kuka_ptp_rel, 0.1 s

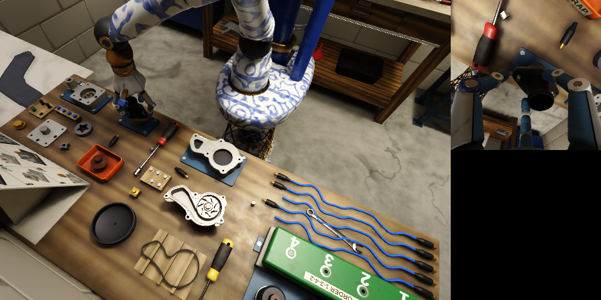R joints -13 36 -63 112 38 57 22, 399 -240 86, -1 0 -100, 1 -100 0, 63, tips 0 -40 147, 34 19 147, -34 20 147. Torso joints 516. Base. Camera 753 231 671, -50 -22 -84, -47 88 5

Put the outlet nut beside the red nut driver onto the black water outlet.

PTP_REL {A1 0.10, A2 0.00, A3 0.02, A4 0.02, A5 0.01, A6 -0.03, A7 -0.10}
GRIP(88.0)
SET_thumb({thumb_x 0.0, thumb_y -1.6, thumb_z 0.2})
SET_index({index_x 1.1, index_y 0.8, index_z 0.2})
SET_middle({middle_x -1.5, middle_y 1.2, middle_z 0.1})
